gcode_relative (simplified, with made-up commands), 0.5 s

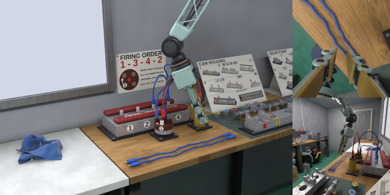R 460 -516 121, -29 25 -92, -64 -77 0, 24. Camera 1348 615 653, -46 -84 -29, -87 48 -3

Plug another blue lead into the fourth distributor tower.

G91 G1 X-51.4 Y0.9 Z-8.2 A6.7 B8.3 C17.7 S24.2
